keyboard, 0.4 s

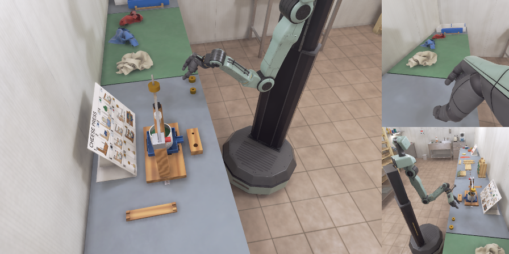R -59 919 1204, -63 78 -4, -6 1 100, 40, tips 20 16 149, 19 97 150, 8 53 90, -13 48 80. Base. Camera 1969, -2 75 66, 100 3 0

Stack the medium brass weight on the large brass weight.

> d38 f47 w76 e14 x1
